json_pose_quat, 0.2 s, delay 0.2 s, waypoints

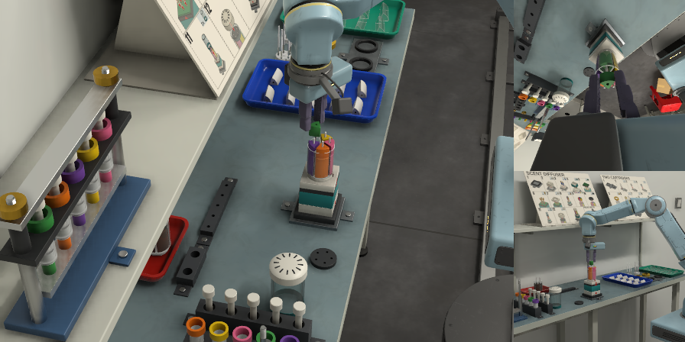R 512 289 189, 0 1 -100, -56 -83 -1, 20. Camera 310 1399 1001, 19 -75 -63, -97 -25 0
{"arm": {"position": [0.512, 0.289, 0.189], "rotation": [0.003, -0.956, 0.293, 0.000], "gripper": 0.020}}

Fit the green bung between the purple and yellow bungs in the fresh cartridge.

{"arm": {"position": [0.511, 0.289, 0.164], "rotation": [0.003, -0.955, 0.295, 0.000], "gripper": 0.017}}
